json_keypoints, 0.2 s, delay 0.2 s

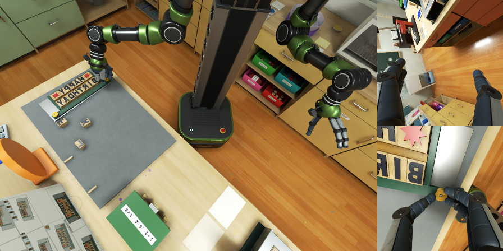R 99 -661 38, -1 1 -100, -91 40 1, 15, tips 0 -17 145, 12 16 146, -12 16 147. L 495 294 252, 77 14 -62, -61 -9 -78, 126, tips 0 75 145, 12 -74 147, -12 -74 147. Base. Camera 734 -314 869, -41 10 -91, 2 99 10
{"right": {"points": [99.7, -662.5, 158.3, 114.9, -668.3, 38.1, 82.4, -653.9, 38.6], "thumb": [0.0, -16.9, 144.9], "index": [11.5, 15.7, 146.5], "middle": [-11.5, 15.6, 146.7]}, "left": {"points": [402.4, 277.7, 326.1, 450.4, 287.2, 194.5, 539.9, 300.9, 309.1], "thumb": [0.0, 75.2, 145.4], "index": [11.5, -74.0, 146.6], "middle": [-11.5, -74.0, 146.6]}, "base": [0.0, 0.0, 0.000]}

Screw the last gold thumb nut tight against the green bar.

{"right": {"points": [101.2, -661.6, 158.6, 114.2, -667.5, 38.2, 81.9, -653.8, 39.1], "thumb": [0.0, -17.1, 145.0], "index": [11.5, 17.0, 146.3], "middle": [-11.5, 16.2, 146.9]}, "left": {"points": [402.6, 277.7, 326.1, 450.5, 286.9, 194.4, 540.1, 300.9, 309.0], "index": [11.5, -74.1, 146.5], "middle": [-11.5, -74.1, 146.5]}, "base": [0.1, 0.2, 0.000]}
